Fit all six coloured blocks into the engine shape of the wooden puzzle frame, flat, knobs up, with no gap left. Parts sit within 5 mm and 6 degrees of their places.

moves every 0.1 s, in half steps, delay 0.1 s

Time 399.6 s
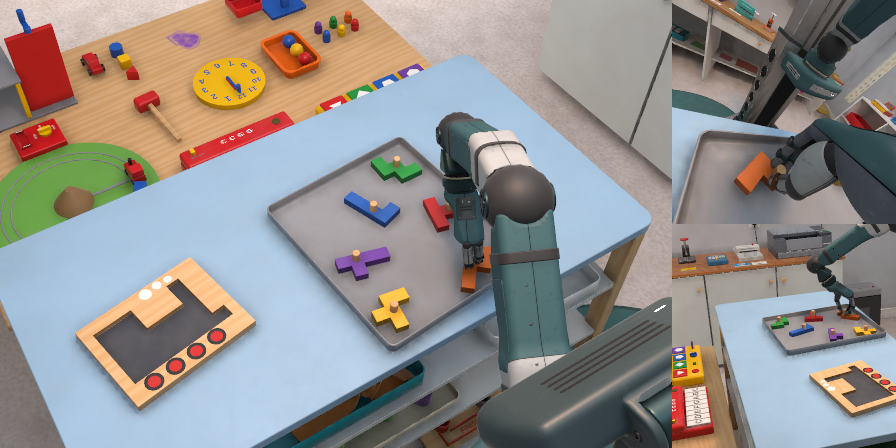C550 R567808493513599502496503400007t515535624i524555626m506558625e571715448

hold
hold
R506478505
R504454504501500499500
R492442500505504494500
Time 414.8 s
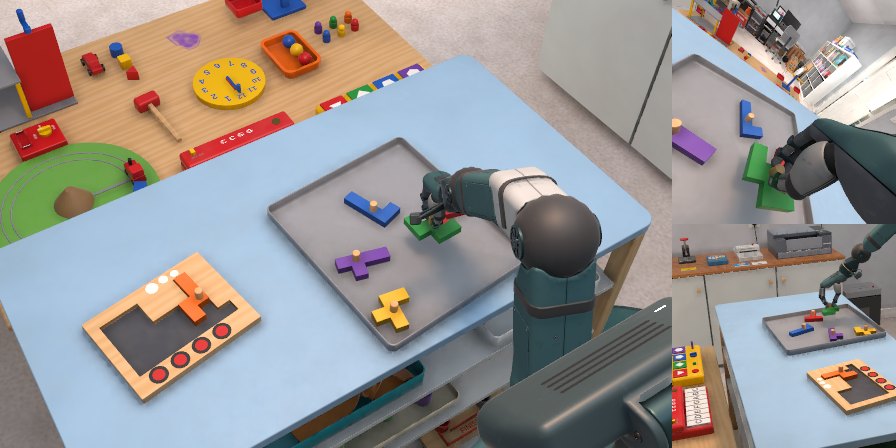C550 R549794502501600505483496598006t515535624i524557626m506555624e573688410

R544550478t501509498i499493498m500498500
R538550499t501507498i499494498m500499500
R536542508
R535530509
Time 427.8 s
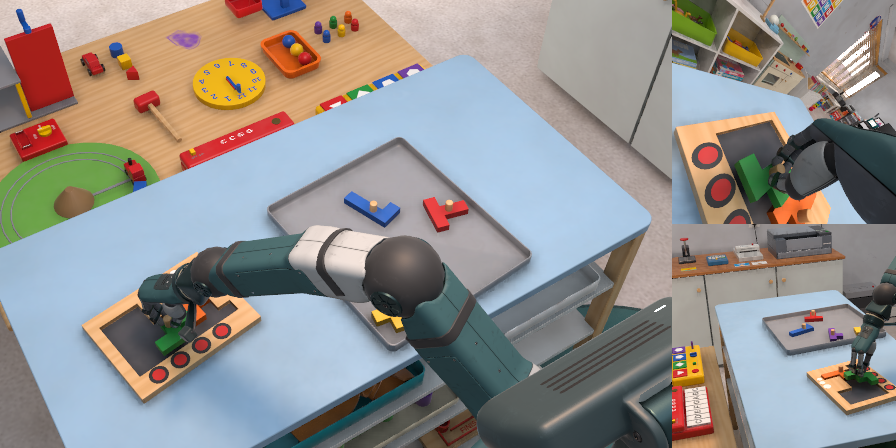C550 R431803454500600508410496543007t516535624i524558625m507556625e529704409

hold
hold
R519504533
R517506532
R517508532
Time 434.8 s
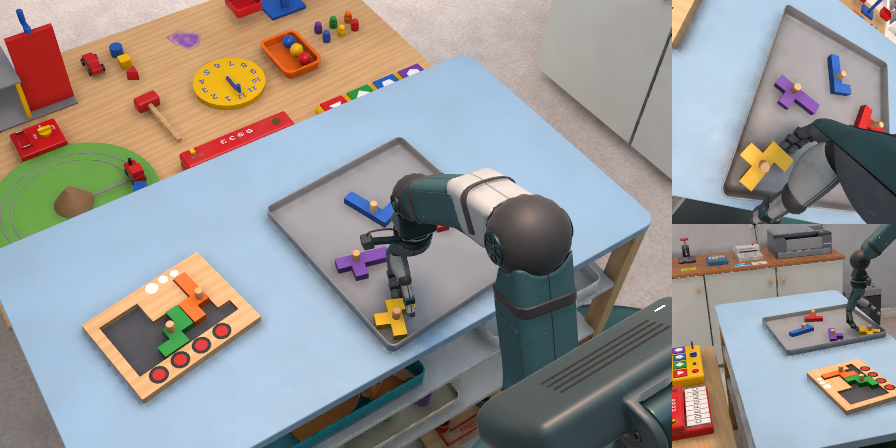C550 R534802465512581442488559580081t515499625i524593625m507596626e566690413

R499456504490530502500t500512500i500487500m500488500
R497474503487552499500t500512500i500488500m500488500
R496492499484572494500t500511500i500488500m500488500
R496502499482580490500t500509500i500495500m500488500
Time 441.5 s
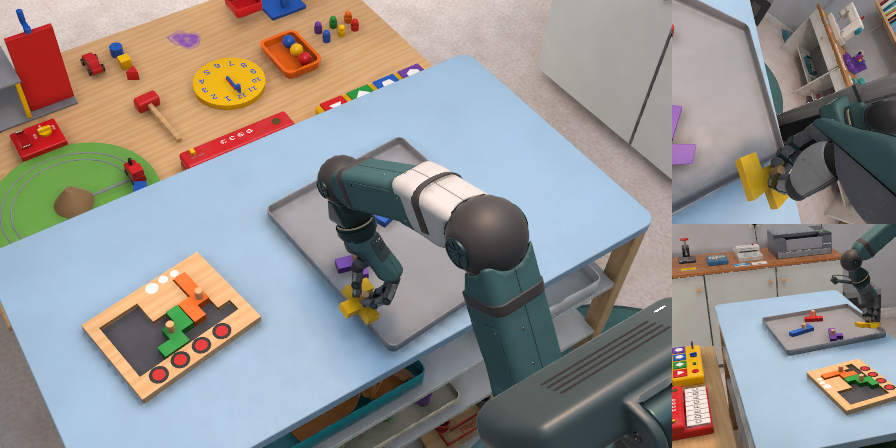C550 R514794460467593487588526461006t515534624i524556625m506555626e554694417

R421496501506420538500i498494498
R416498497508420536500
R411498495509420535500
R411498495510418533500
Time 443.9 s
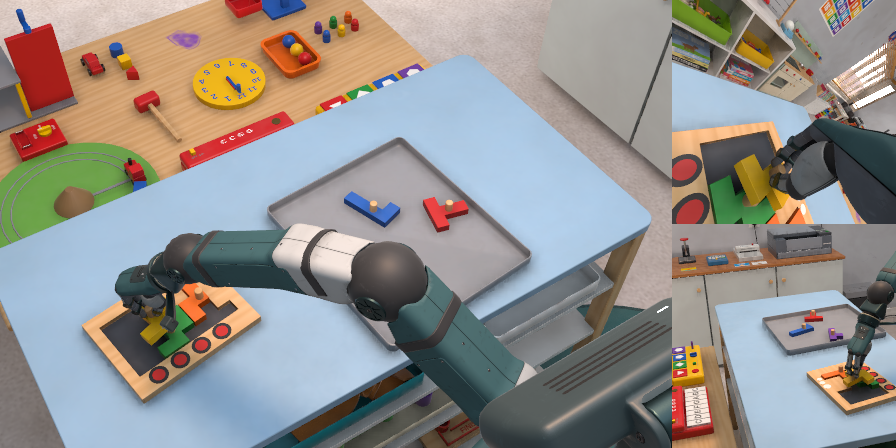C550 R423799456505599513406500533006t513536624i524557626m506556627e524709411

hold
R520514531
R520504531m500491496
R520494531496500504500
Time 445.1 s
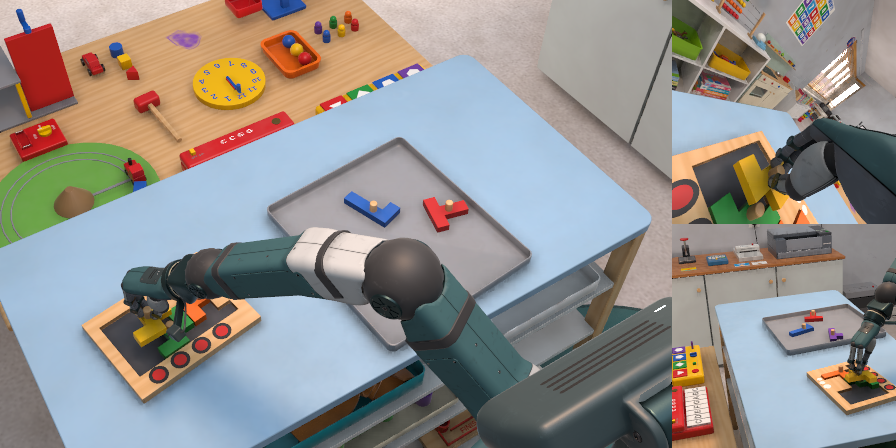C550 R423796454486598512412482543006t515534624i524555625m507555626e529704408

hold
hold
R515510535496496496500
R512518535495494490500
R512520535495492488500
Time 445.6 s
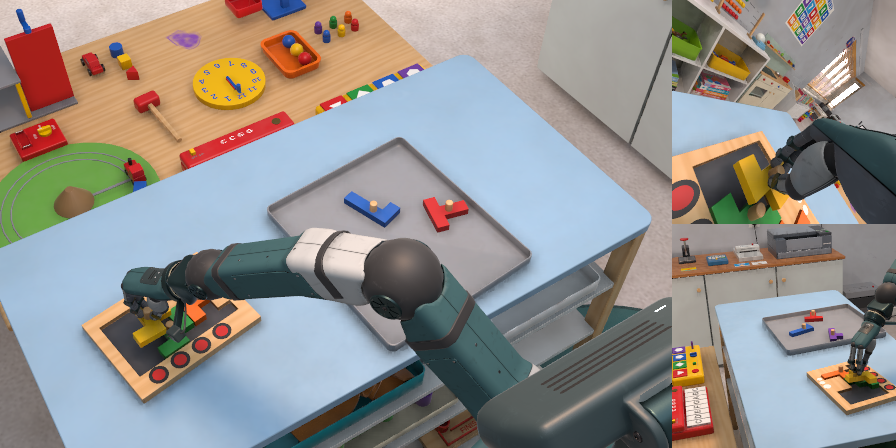C550 R423797454487598511411483543006t515534624i524555625m507555626e529704409

R513518533495492490500
hold
R516506533496496499500
hold
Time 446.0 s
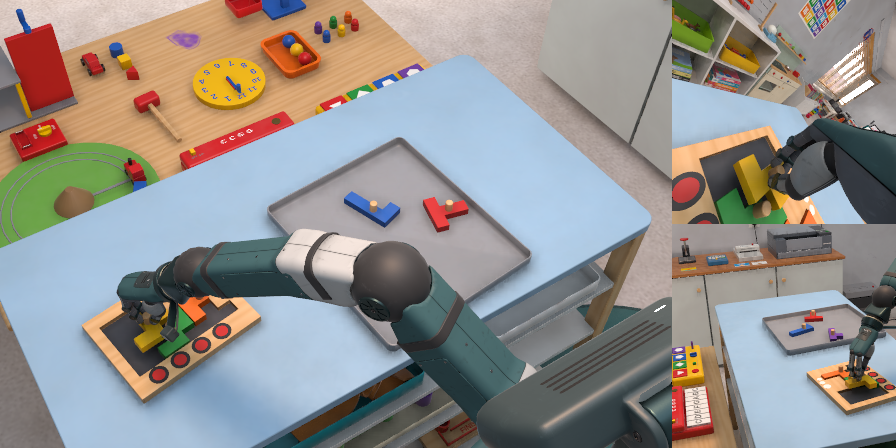C550 R422801454495599510409491541006t515534624i524555625m507555626e526707410

R519500533
R519500533
R517504534
R516508533
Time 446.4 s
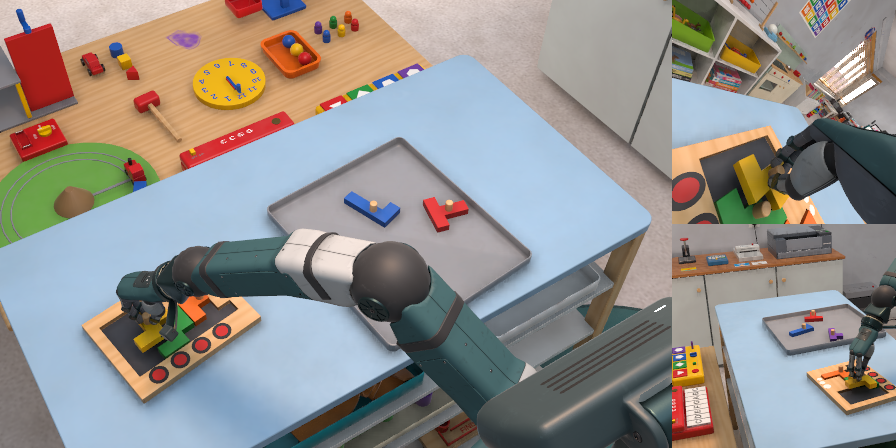C550 R422800454495599510409492541006t515534624i524555625m507555626e525708410

hold
R519506533
Rt502511497
hold
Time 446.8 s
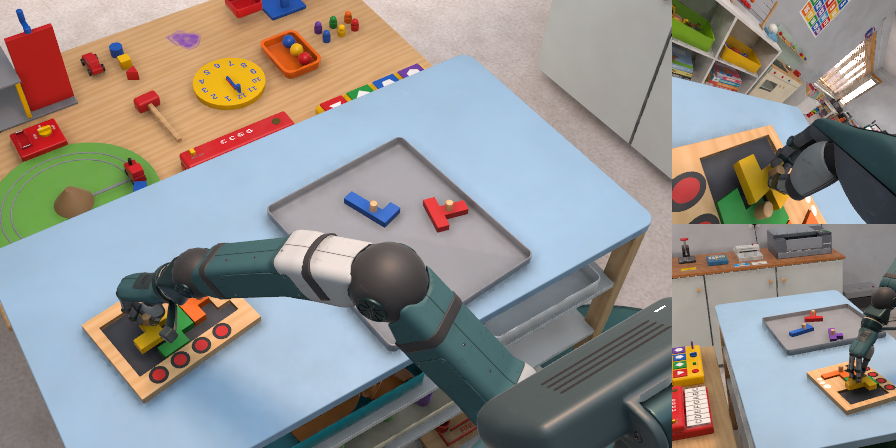C550 R422802454495599510409492541006t515534624i524555625m507555626e525708410

hold
R517500532497496500500
R517502532
R519508533497496500500
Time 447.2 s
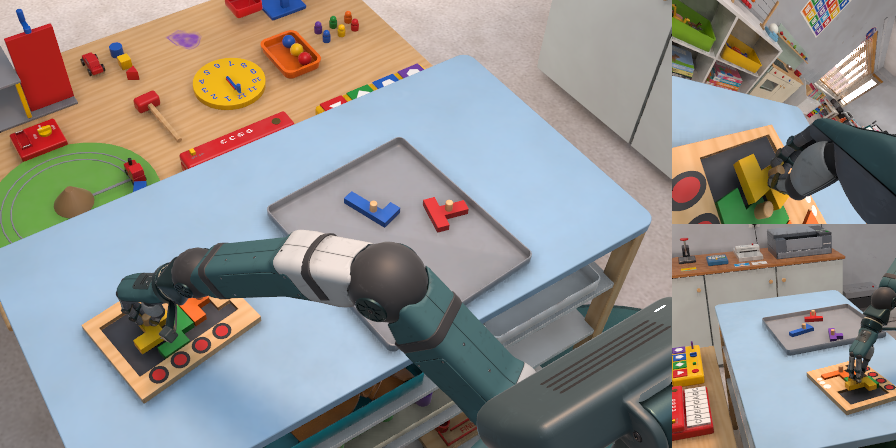C550 R422802454496599510409492540006t515534625i524555625m507555626e525708410

R519510533
R519508533
hold
hold
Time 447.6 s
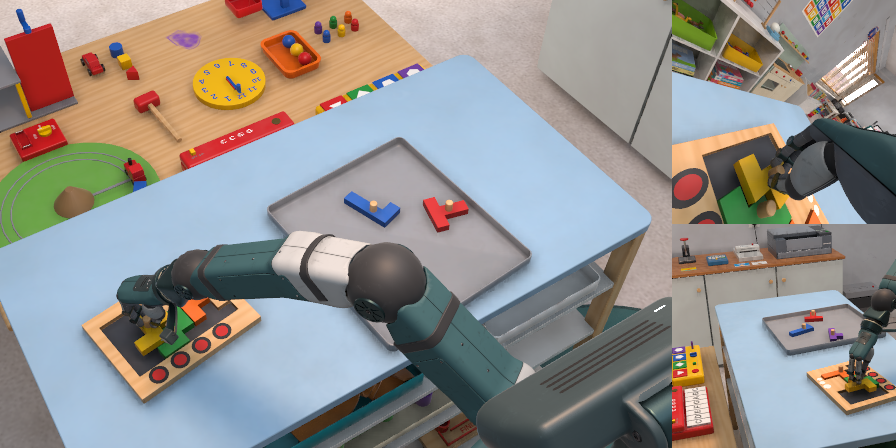C550 R422803454496599510409493540006t515534625i524555625m507555626e524709410

hold
R519502530499496501500
R519504530499494501500
R517508532
R519510533
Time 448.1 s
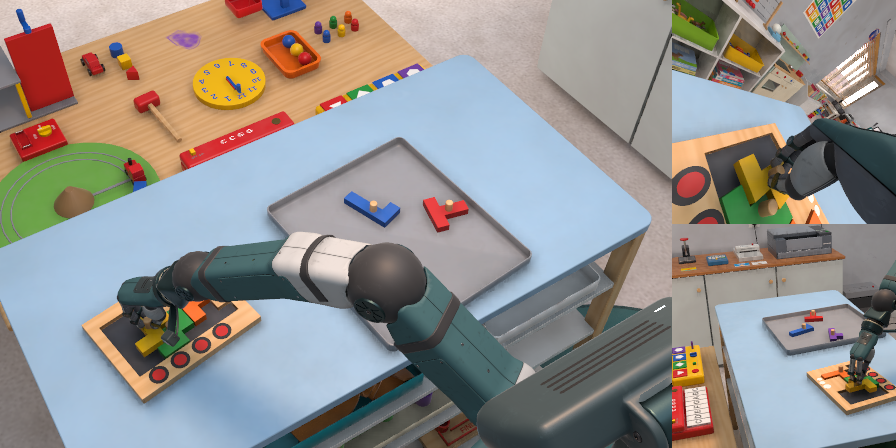C550 R422804454496599511408492539006t515534625i524555625m507555626e524709410

R519510533
R520508534499496501500
R519508536
R519508536
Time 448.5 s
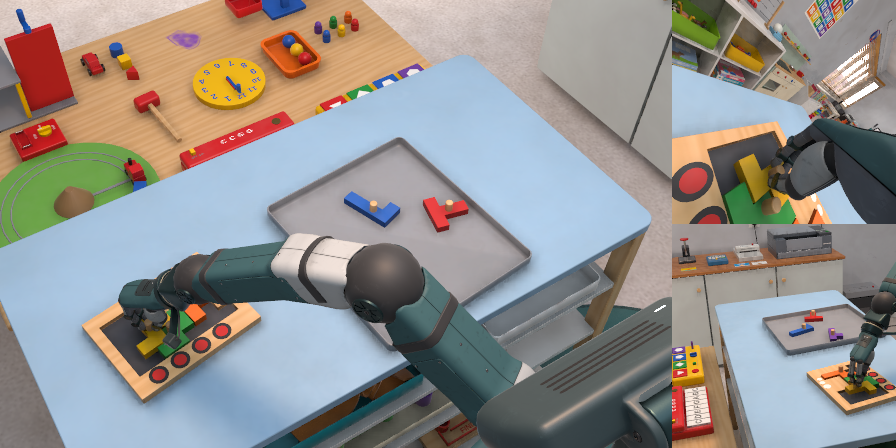C550 R422806454496599512408492538006t515534625i524555625m507555626e524709411

hold
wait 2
R519502533t500495500i500503500m501503500
Rt500496500
Rt500496500i499503500
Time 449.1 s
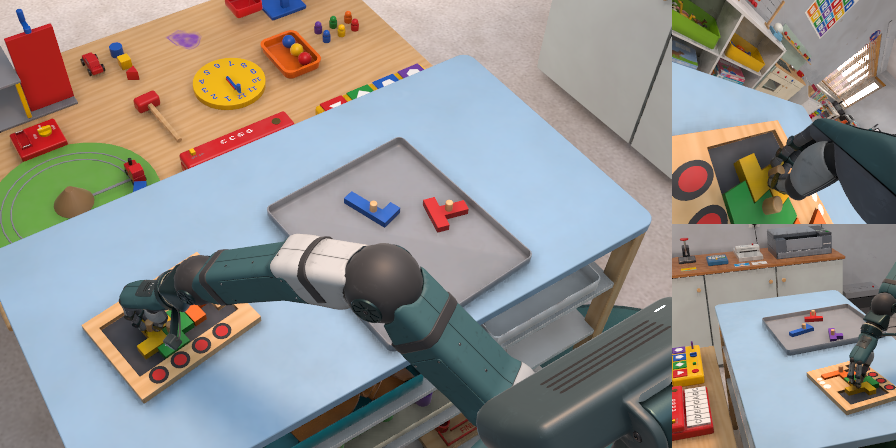C550 R422806455496599512408492538008t515533625i524556626m507555626e523710411

Ri499503500m501503500
Rt500501500i500503500m500503500
Ri500503500m499503500
Ri499503500m499503500
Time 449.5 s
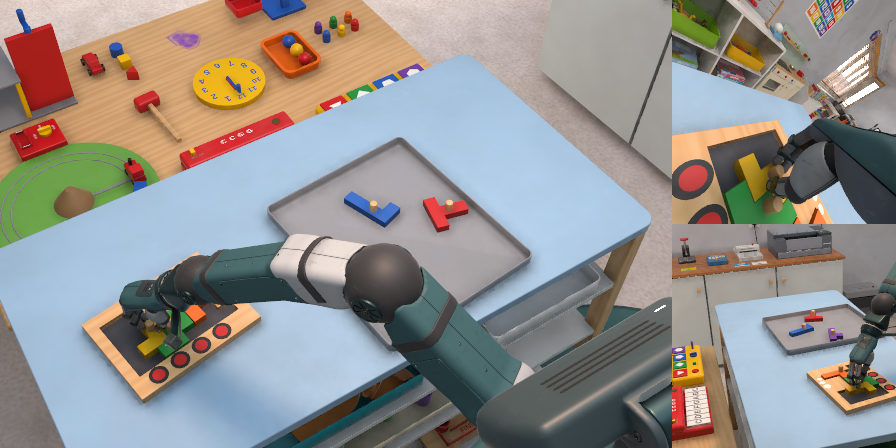C550 R422806455496599512408492538015t515530625i524560625m508559626e523710411

Rt500501500i499503500m499503500
Ri499503500m499503500
Ri499503500m499503500
Ri499502500m499503500
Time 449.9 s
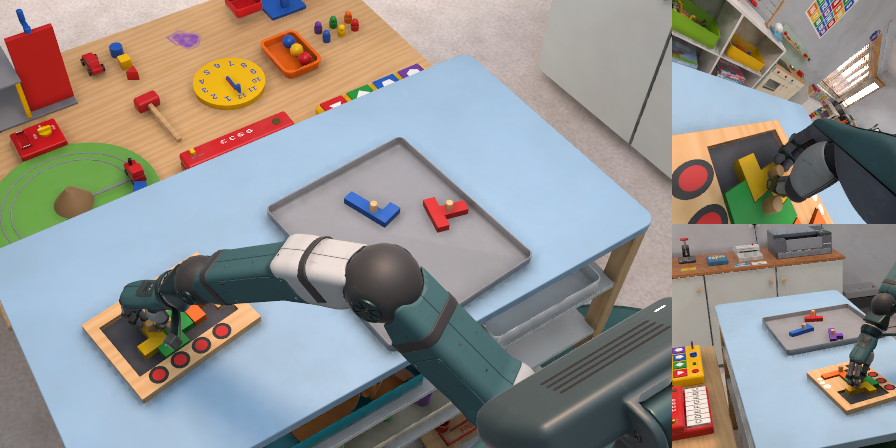C550 R422806455496599512408492538017t515531625i523564625m507563626e523710411

Rm499502500
R517500532m499501500
R517492532m499501500
R517482532
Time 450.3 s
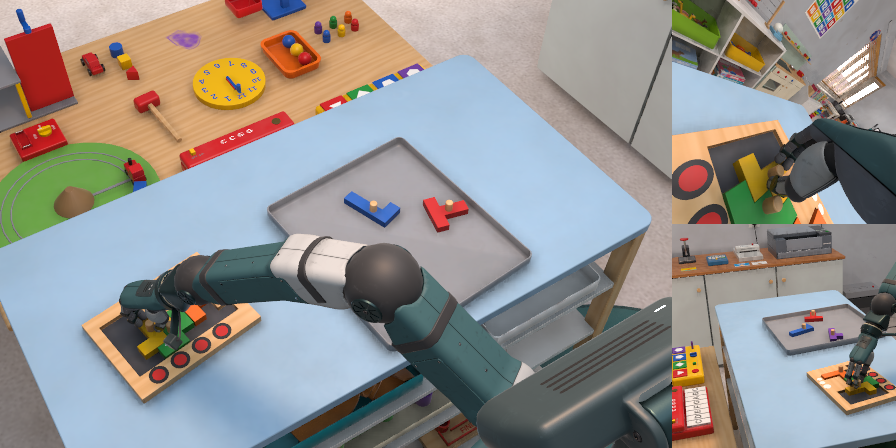C550 R422806455496599512408492538020t515531625i522566625m505566626e523710411

R519472530
R519468530
R517480532
hold
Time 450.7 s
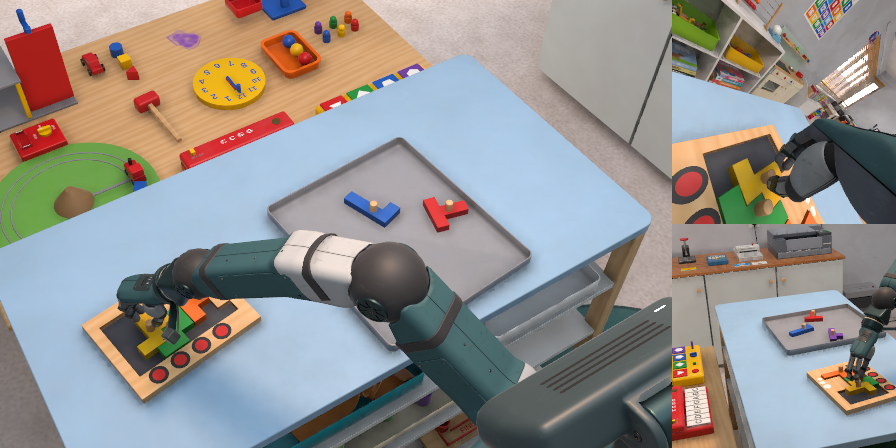C550 R422801454496599512408492538020t515531625i522566625m505566626e525708410

hold
hold
R541498545494502500500t500493500i502504500m502504500
R565496556493506496500t500481500i502516500m502516500
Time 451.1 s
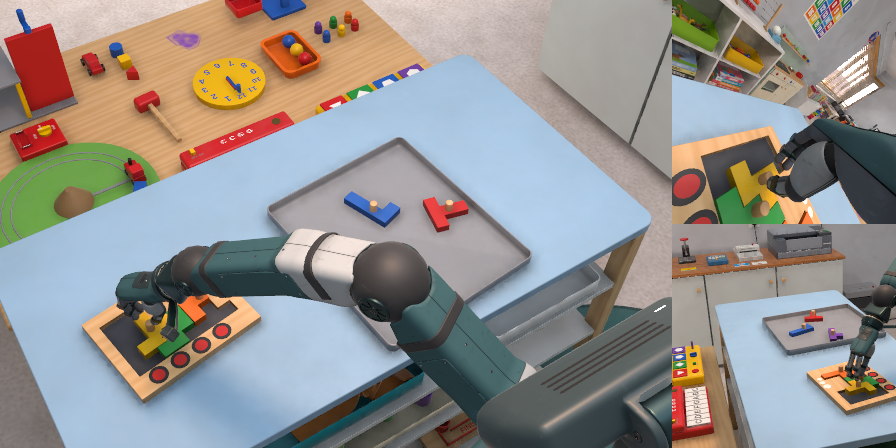C550 R423800454497599511408492538020t515531625i522566625m505566626e526707410

R589494569491510495500t500470500i502527500m501525500
R605496578490512491500t500469500i501529500m500529499
R622496585488514489500
R634494591487516488500t500490499
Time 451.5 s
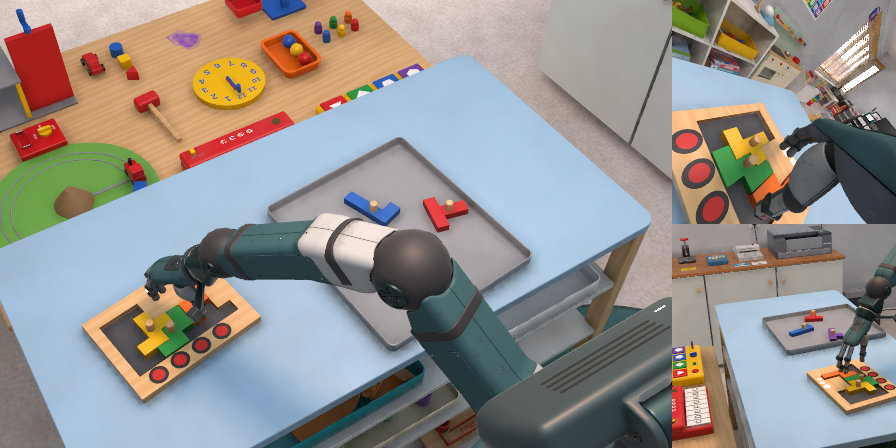C550 R438799462504600507412500548083t515498625i524597626m506596626e532703411

R640492593487518488500
R642494593487518488500
R645494593487518488500
R647494591485518489500
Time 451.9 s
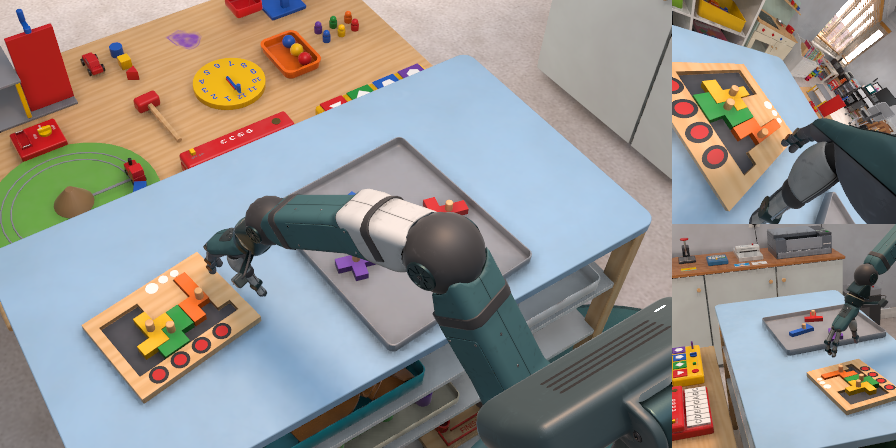C550 R463797474514599499421512560093t515492624i524601626m506601625e542698414

R645496590485520489500
R646496588484520488500
R646498586482518490500
R646498583484518491500
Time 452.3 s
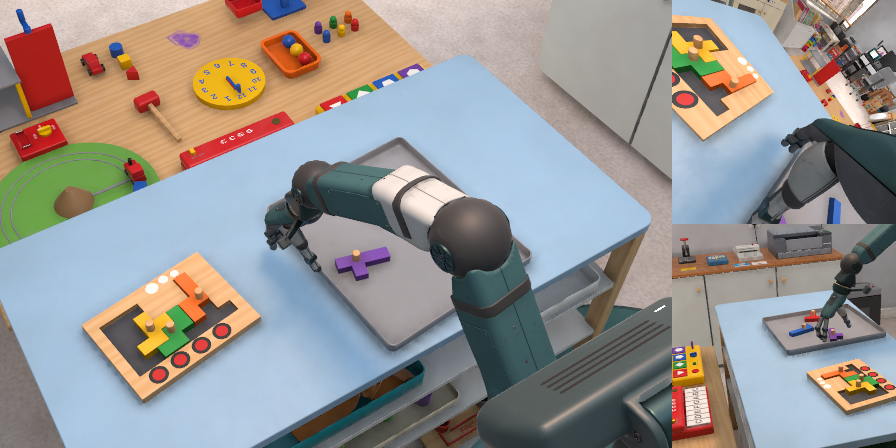C550 R488795486523597487434525571093t515492624i524601626m506601625e550697418

R645498581484520494500
R643500577484520494500
R641500576483518495500
R638500573483518495500
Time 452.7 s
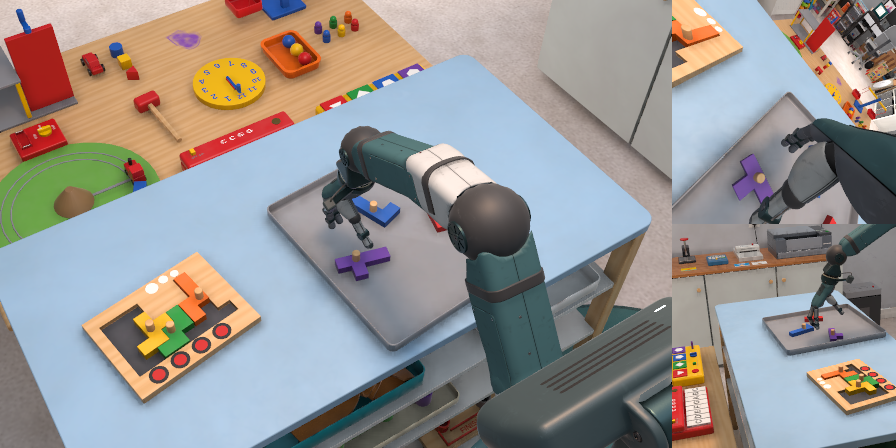C550 R513795498527593473448537577093t515492624i524601626m506601625e556698425

R634500572483520498500
R631502569482520500500
R627502568482520500500
R621502566483518501500
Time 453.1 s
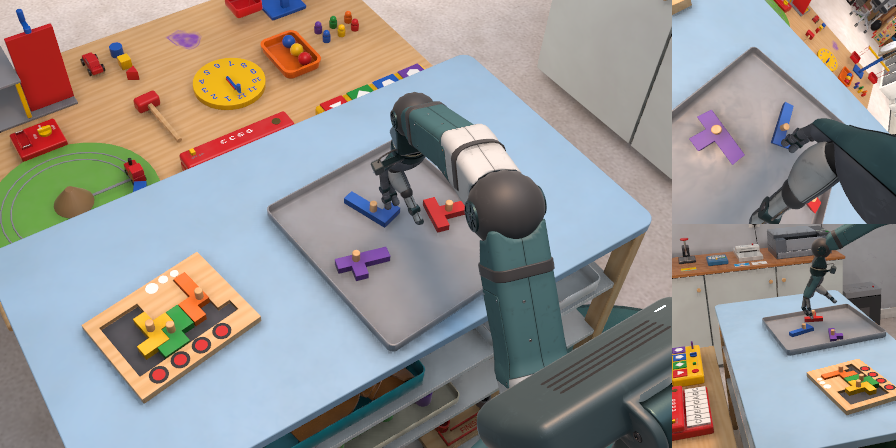C550 R538794511526587458463549579093t515492624i524601626m506601625e563703435

R607502558485516502500
R590502549487514502500
R567504539489512503500
R548504530492508503500
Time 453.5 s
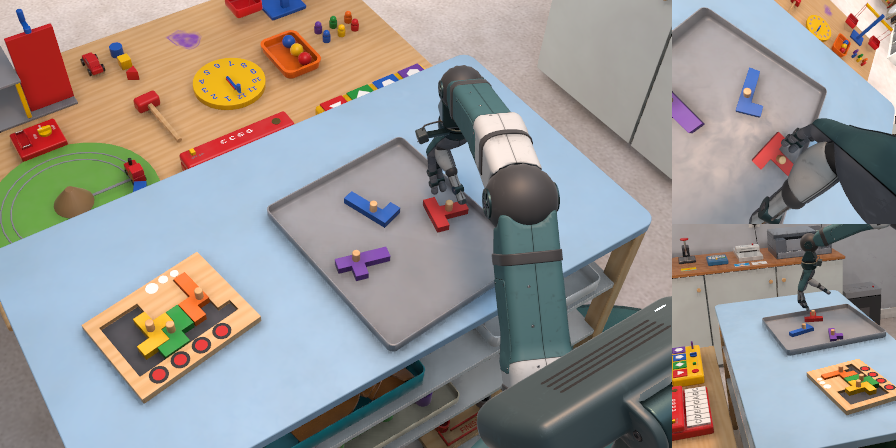C550 R559794521522582447473557577093t515492624i524601626m506601625e571712446

R525502520
hold
hold
hold
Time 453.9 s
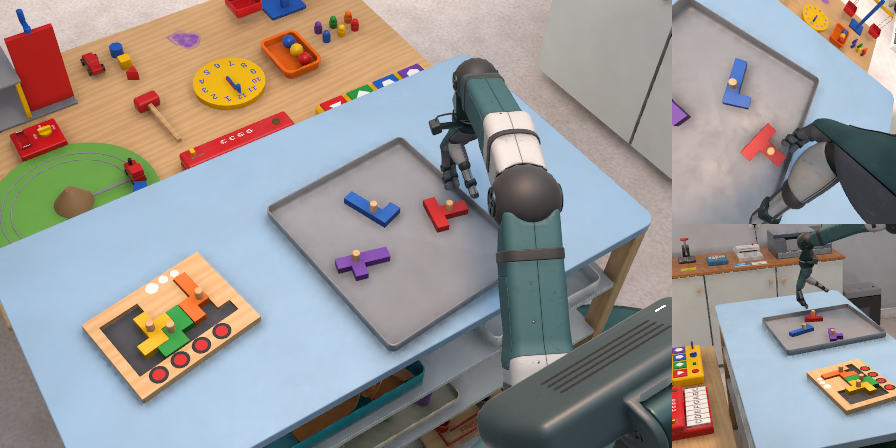C550 R563794523521580444475559577093t515492624i524601626m506601625e574717450

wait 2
R499502504
R496502504
R493502502
R493502502
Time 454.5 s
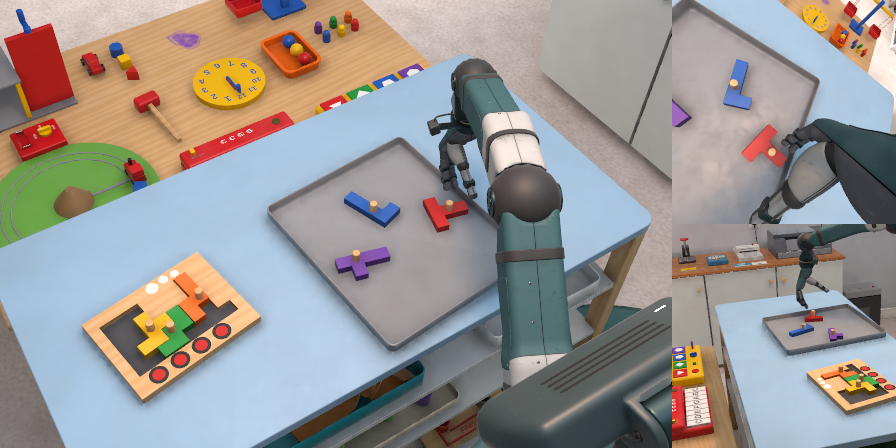C550 R563794523521580444475559577093t515492624i524601626m506601625e573717450

hold
hold
hold
R500524506499502504500
R500544506
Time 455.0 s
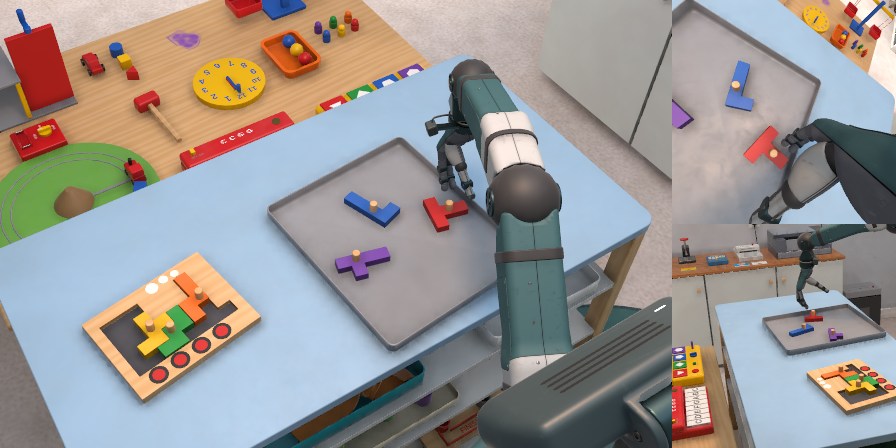C550 R562794523521581444475559577093t515492624i524601626m506601625e573716450

R500550506499502504500
R501544501502504504500
R504528493502510504500
R506512484499516504500
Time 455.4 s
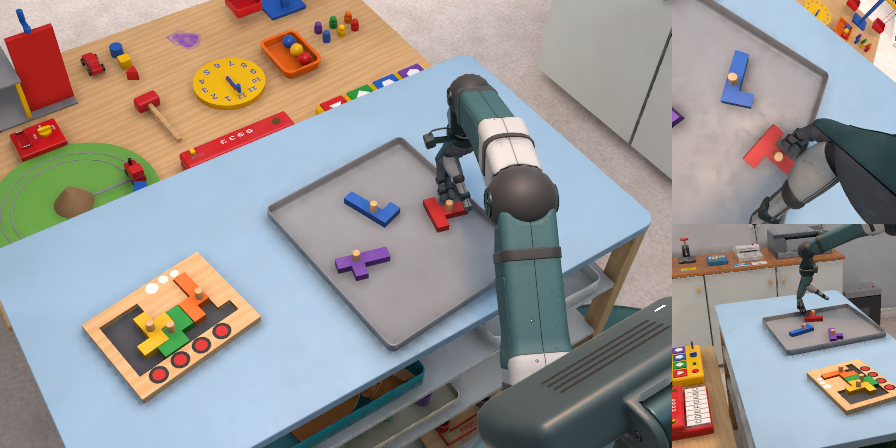C550 R562803522519581444477559577093t515492624i524601626m506601625e573719451

R509504475499530504500
R507502468500544506500
R504502463500552506500
R499502459500556506500
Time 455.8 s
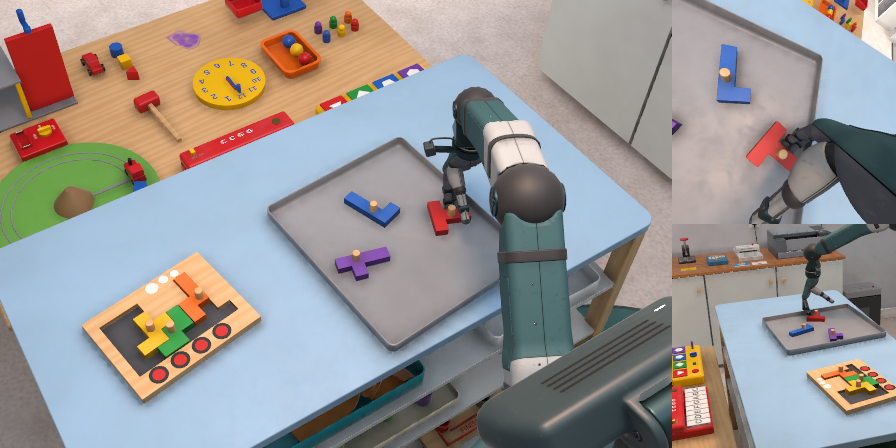C550 R562804516506581442494559581093t515492624i524601626m506601625e574713447

R493502456500558506500
R488500457499560504500
R484500461499558504500
R481502464499558504500
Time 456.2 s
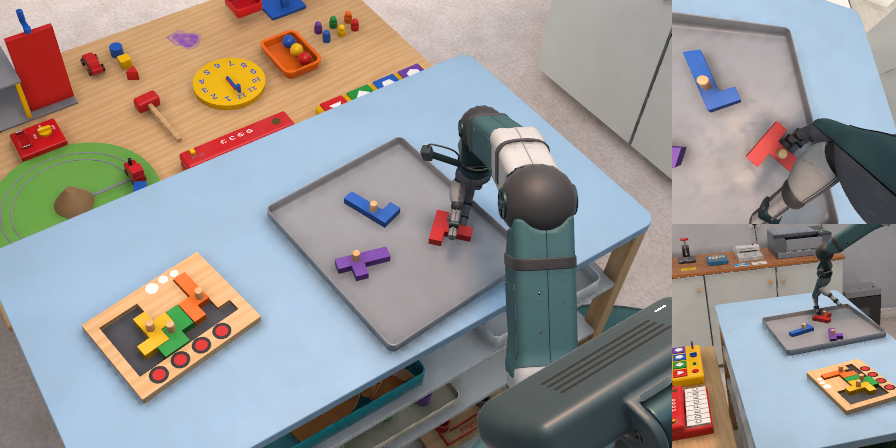C550 R560804506480581445529558576093t515492624i524601626m506601625e575705439

R475502465499558504500
R470502468500558506500
R466502472500558506500
R465502476497560506500
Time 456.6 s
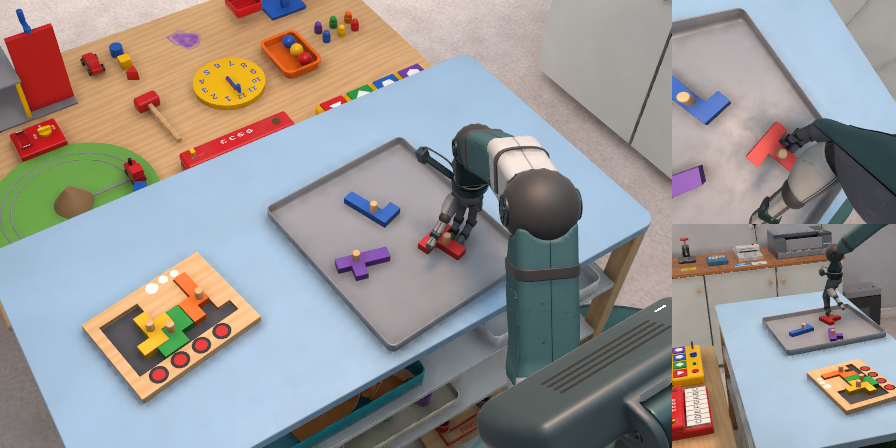C550 R553804499458582460558558557093t515492624i524601626m506601625e573699432

R461502481497560506500
R460502485499558504500
R458502489499558504500
R457502494499556504500
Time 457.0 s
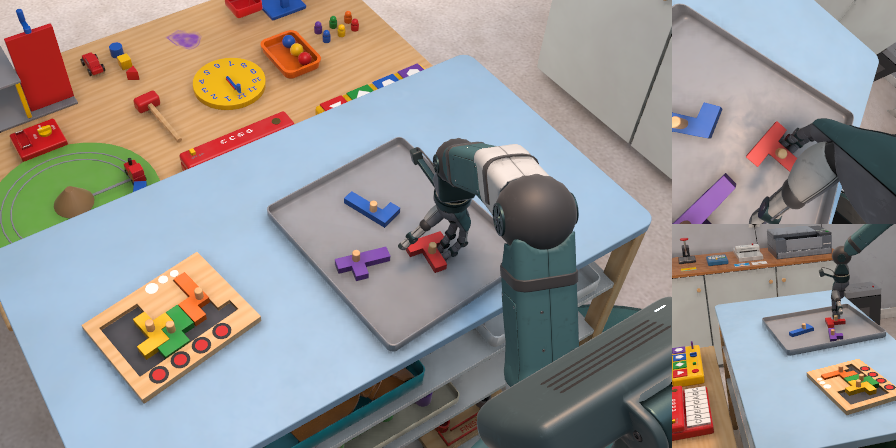C550 R544804495444581482576558527093t515492624i524601626m506601625e570696426

R460502499499550504500
R468504503499542504500
R478504504499530504500
R488502505499520504500
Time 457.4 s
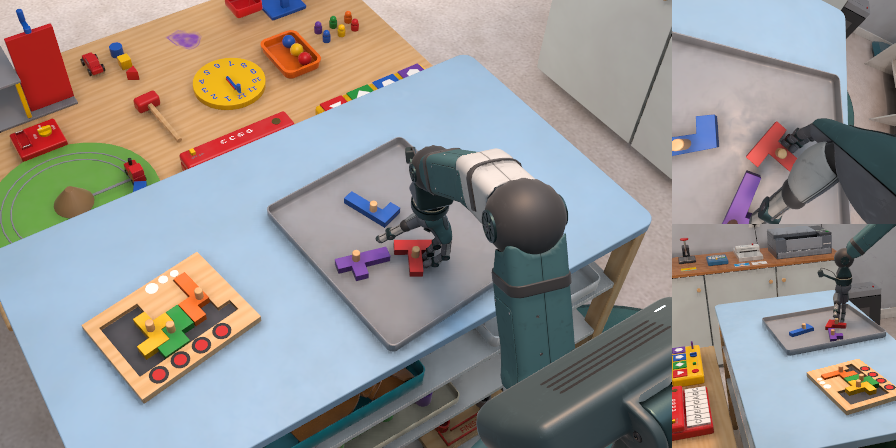C550 R535804494441581504581559497093t515492624i524601626m506601625e566695425

R499502504
R509502502
R510502504
hold
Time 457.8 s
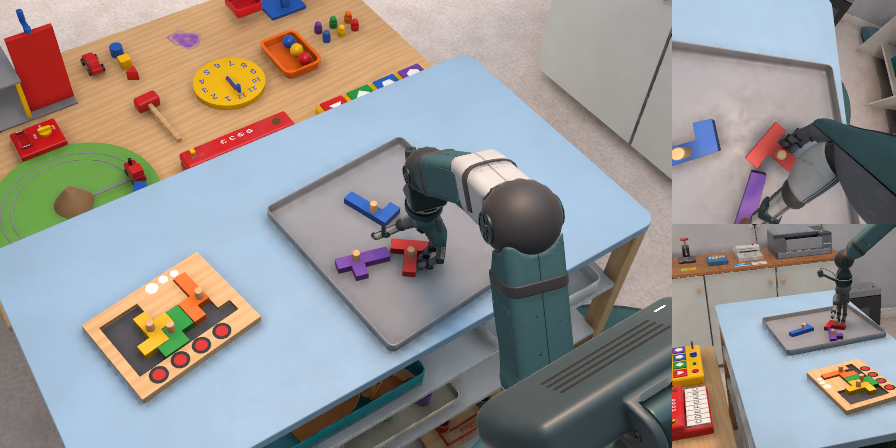C550 R534804495442581510580559490093t515492624i524601626m506601625e566695424

hold
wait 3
R501504501
R503504500
hold
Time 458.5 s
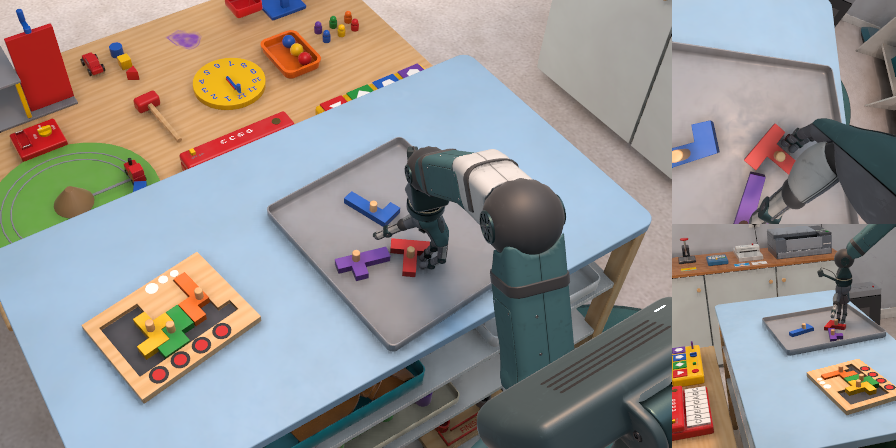C550 R535804495442581510580559490093t515492624i524601626m506601625e566695424

hold
hold
R502478504t500511500i500489500m500487500
R503456503
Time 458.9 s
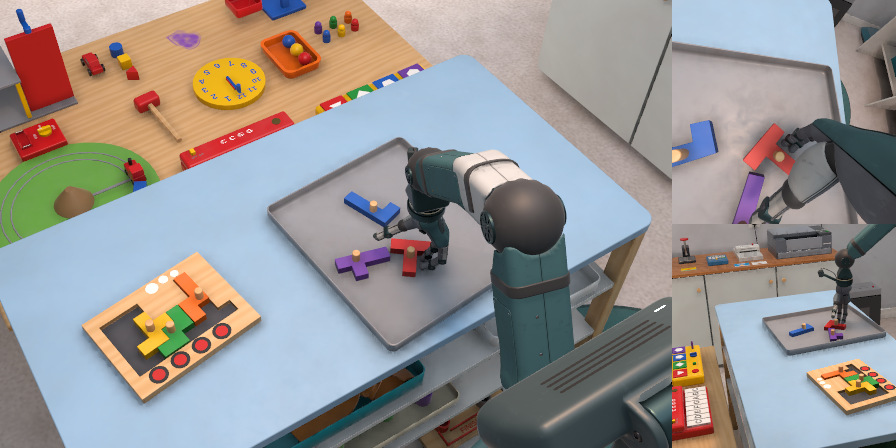C550 R535804494442581510580559490092t515493625i524600626m506601625e566695424

R507450504503488505500t500510499i500491499m500488500
R512460508507470507500t500509499i500491499m500488500
R518478510514446505500t500511500i500489500m500488500
R523496513521428503500t500512500i500487500m500488500
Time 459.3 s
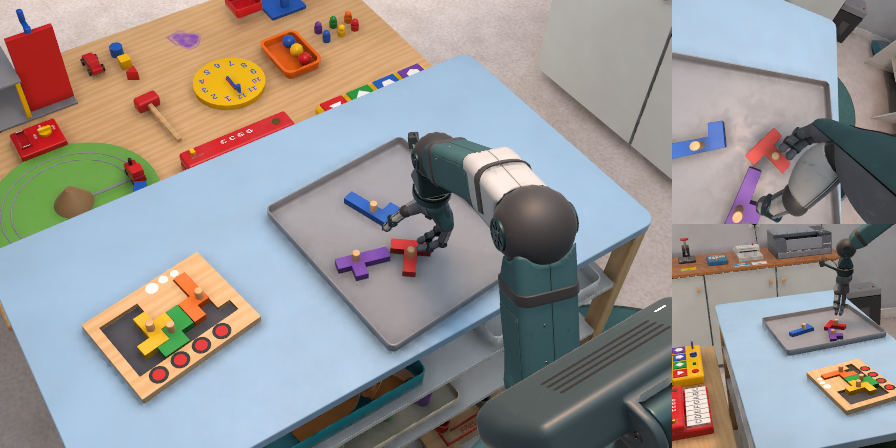C550 R536794495440580504580560506061t515508624i524585625m506582625e568692419

R525506514527420500500t500512500i500488500m500488500
R526510516528418496500t500510500i500493500m500495500
R529510515529418491500t500508500i500495500m500496500
R532512515530420487500t500503500i500496500m500498500
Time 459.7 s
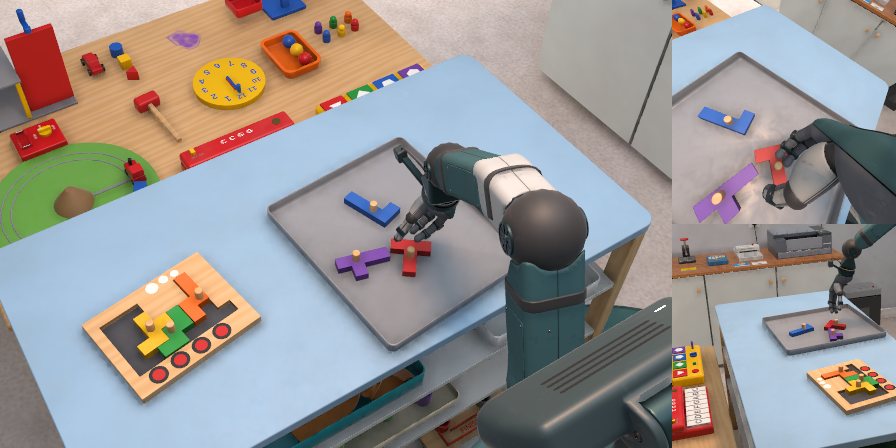C550 R537795495448584486563549561035t515521624i524572625m506571625e570691416

R533514514530422484500t500499500i500499500m500499500
R532514512531422480500t500503499i499497499m500497499
R533514511531424477500t500499500i499500500m501500500
R535514509531428474500t500504500i500498500m500499500
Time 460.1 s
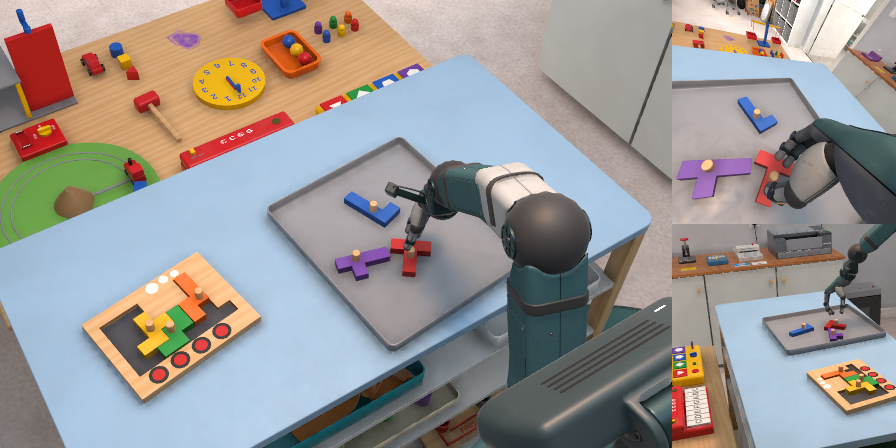C550 R538798496473595483522523595029t515524624i524568625m506568625e571690414

R535514509530438476500t501507499i500497500m500497500
R533514511524448479500t501510498i500495499m499495499
R533512511519460482500t500498500i500502500m500501500
R535510509514472488500t499495501
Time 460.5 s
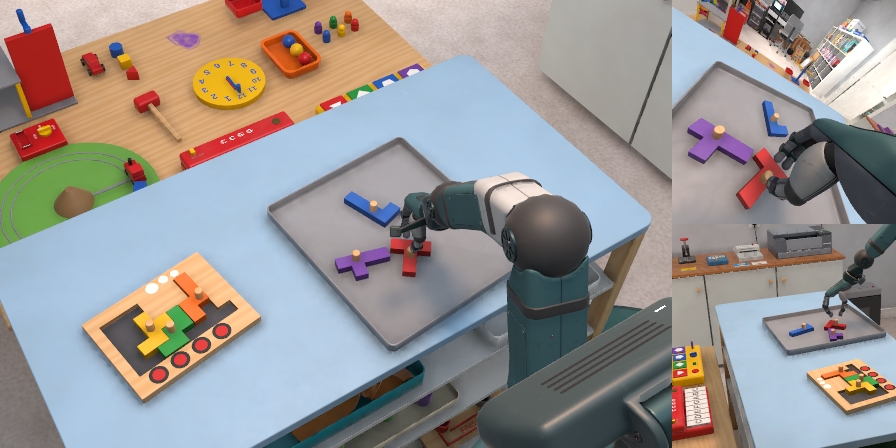C550 R539800496497600497482503598019t516531623i523565625m506565624e570689413

R536506511507484495500
hold
hold
R536502511
R536504511
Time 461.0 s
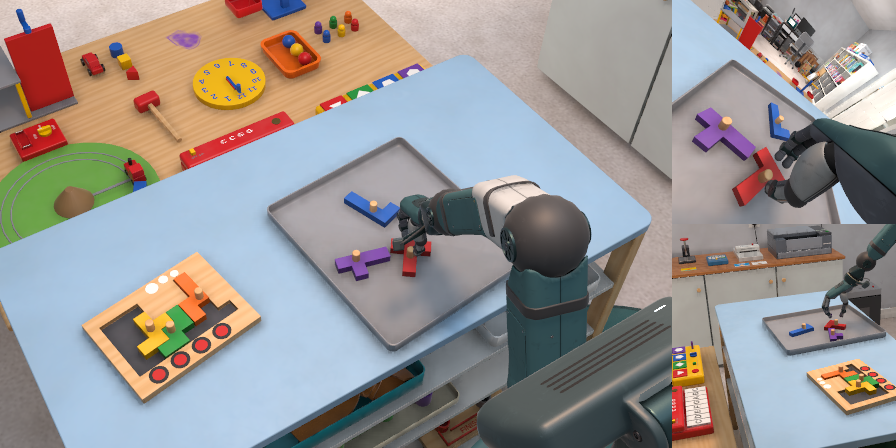C550 R539801497502600502474499596028t515525624i524569625m506568625e570689413

R533510511
R530518511
R532524510
R533526511
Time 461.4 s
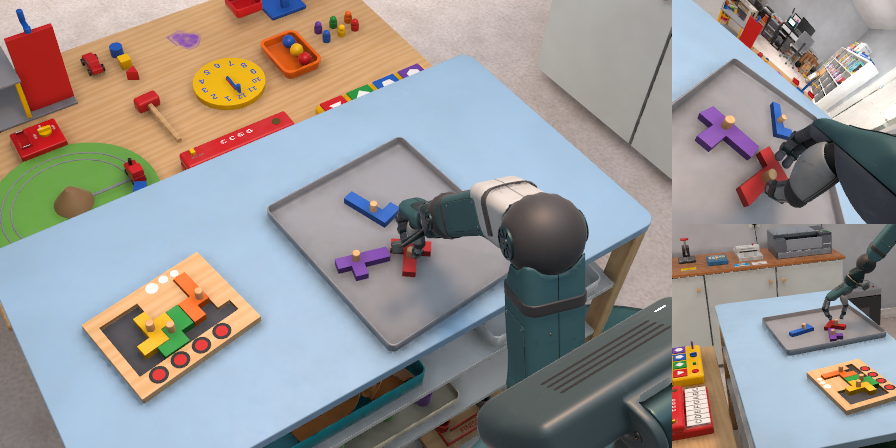C550 R539804496502600502473499596028t515525624i524569625m506568625e570690414

R535516512
hold
R536502511500498503500
hold
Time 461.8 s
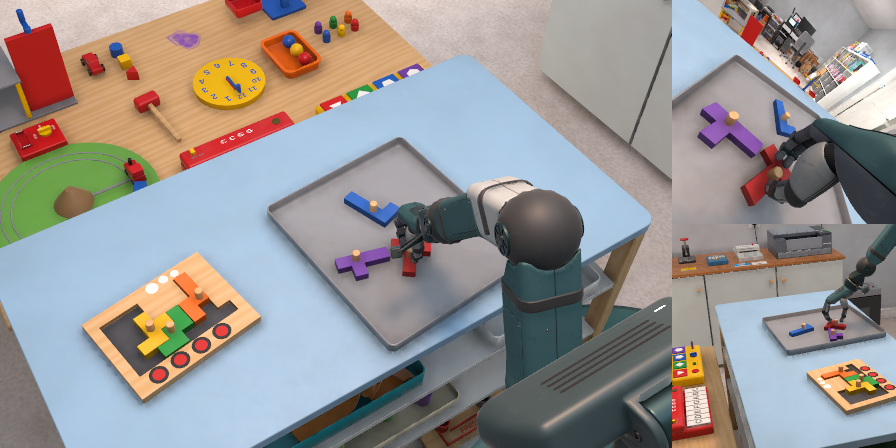C550 R538806496502600502473499596028t515525624i524569625m506568625e569691416

hold
R535506512t500505500i500496500m500496500
R536508514
R536508514i500496500m500496500
